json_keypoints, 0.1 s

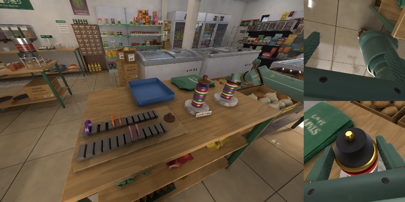R 631 -752 168, 75 -51 -43, -56 -83 0, 70. L 433 378 230, -1 0 -100, 0 -100 0, 110. Base. Head -20 34. Camera 219 -30 421, 78 -28 -56, -34 -94 0
{"right": {"points": [541.5, -691.3, 219.3, 656.5, -714.9, 167.7, 605.7, -789.6, 167.7]}, "left": {"points": [433.9, 378.3, 349.9, 433.0, 313.1, 230.0, 432.9, 443.1, 229.8]}, "base": [0.0, 0.0, 0.000], "head": [-0.343, 0.591]}

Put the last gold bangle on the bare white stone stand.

{"right": {"points": [541.9, -691.5, 215.2, 661.7, -707.9, 163.5, 601.4, -796.8, 163.5]}, "left": {"points": [433.8, 378.6, 349.8, 432.9, 313.3, 230.0, 432.9, 443.3, 229.7]}, "base": [-0.1, 0.0, 0.000]}
